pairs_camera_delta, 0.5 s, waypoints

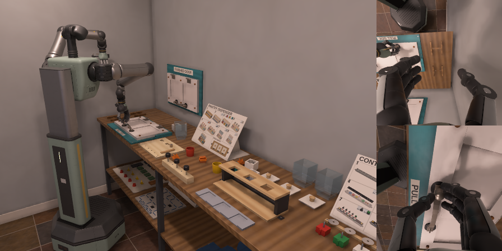R -529 -41 2375, 3 93 36, 65 -29 70, 17, tips 0 -17 145, 23 12 146, 0 17 148, -23 10 146. L -732 -486 2524, 0 95 31, -45 -28 85, 76, tips 0 48 145, 23 -46 147, 0 -46 146, -23 -46 147. Base. Camera 1619, 0 -95 -32

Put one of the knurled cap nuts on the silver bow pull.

R: position x=+0 y=+3 z=-1 grip=-15 thumb thumb_x=+0 thumb_y=+4 thumb_z=-1 index index_x=+0 index_y=-1 index_z=+0 middle middle_x=+0 middle_y=-7 middle_z=-2 ring ring_x=+0 ring_y=+0 ring_z=+0 | L: position x=+0 y=+0 z=+0 rotation rx=+0.1 ry=-0.3 rz=-0.3 grip=+1 thumb thumb_x=+0 thumb_y=+0 thumb_z=+0 index index_x=+0 index_y=+0 index_z=+0 middle middle_x=+0 middle_y=+0 middle_z=+0 ring ring_x=+0 ring_y=+0 ring_z=+0 | base forward=-1 left=+0 turn_left=+0.0
